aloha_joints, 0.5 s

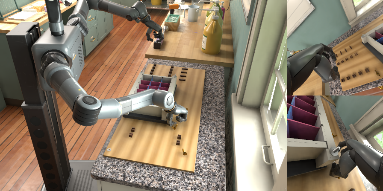R joints 54 67 -68 105 68 -40 17, 620 -181 15, 0 0 -100, 79 61 0, 15, tips 17 24 108, 26 68 110, 6 44 75, -13 40 66. L joints 116 115 -114 129 83 -52 34, 522 363 217, 0 0 -100, -100 10 0, 9, tips 17 -29 108, 25 -64 109, 6 -44 75, -13 -40 67. Torso joints 689. Base. Camera 474 -1245 874, -1 84 -55, 100 2 0
[2.019, 2.002, -1.995, 2.254, 1.449, -0.903, 0.593, 0.09, 0.017, -0.029, 0.108, 0.025, -0.064, 0.109, 0.006, -0.044, 0.075, -0.013, -0.040, 0.067, 0.945, 1.176, -1.179, 1.828, 1.185, -0.705, 0.291, 0.16, 0.017, 0.024, 0.108, 0.026, 0.068, 0.110, 0.006, 0.044, 0.075, -0.013, 0.040, 0.066, 0.689, 0.000, 0.000, 0.000]

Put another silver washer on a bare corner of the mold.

[2.019, 1.999, -1.995, 2.251, 1.450, -0.902, 0.593, 0.09, 0.017, -0.029, 0.108, 0.025, -0.064, 0.109, 0.006, -0.044, 0.075, -0.013, -0.040, 0.067, 0.931, 1.162, -1.185, 1.813, 1.168, -0.690, 0.291, 0.16, 0.017, 0.024, 0.108, 0.026, 0.069, 0.109, 0.006, 0.044, 0.075, -0.013, 0.040, 0.066, 0.689, 0.000, 0.000, 0.000]
